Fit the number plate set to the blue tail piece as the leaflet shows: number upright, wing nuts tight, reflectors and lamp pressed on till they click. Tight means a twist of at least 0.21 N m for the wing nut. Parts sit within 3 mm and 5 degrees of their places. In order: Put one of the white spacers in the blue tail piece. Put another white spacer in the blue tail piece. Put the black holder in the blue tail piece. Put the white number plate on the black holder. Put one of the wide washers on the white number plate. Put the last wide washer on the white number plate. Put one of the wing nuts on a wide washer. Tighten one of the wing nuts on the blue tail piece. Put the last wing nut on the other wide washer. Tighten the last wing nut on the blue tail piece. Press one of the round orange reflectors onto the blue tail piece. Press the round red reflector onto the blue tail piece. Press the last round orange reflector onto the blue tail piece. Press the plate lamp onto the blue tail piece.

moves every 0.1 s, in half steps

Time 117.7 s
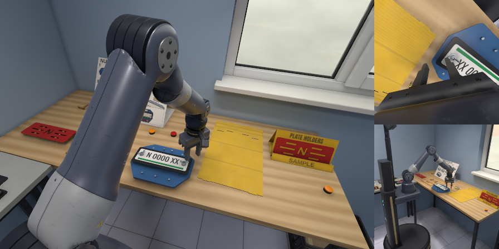C537 R512644382500600499421499439044e483524331

R507498473500488500500
R498498476500488500500
R490500479500486500500
R483500483500486500500
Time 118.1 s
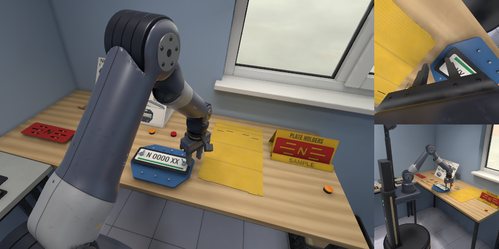C537 R512644378500600500427500432044e484522329

R477500489500486500500
R473498496499486499500
R470498505500488500500
R471498513500488500500
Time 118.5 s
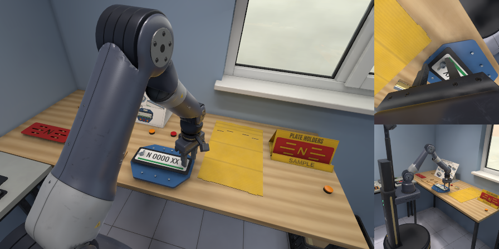C537 R507644377500600500434500425044e481521328

R472500517500488500500
R478500523500488500500
R483498526500486503500
R493498524501486501500
